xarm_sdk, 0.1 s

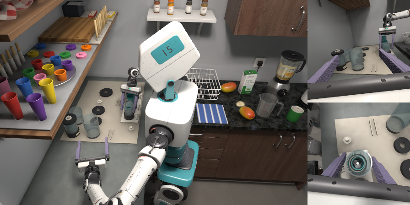R 387 -219 100, 1 48 -88, 100 -2 0, 79. L 422 172 188, 47 -88 0, -88 -47 0, 128. Base. Camera -104 816 1105, 22 -74 -64, -96 -29 1
right.set_servo_cartesian([387.5, -219.1, 99.7, -180.0, -28.6, 88.6])
right.set_gripper_position(525)
left.set_servo_cartesian([422.3, 171.6, 188.0, -78.9, -89.8, -163.2])
left.set_gripper_position(850)
base.move(0.0, 0.0, 0.0)

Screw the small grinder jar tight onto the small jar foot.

right.set_servo_cartesian([387.1, -222.6, 103.5, -180.0, -19.1, 88.6])
left.set_servo_cartesian([422.5, 171.8, 187.9, -74.5, -89.8, -167.6])
base.move(-0.1, 0.1, 0.0)
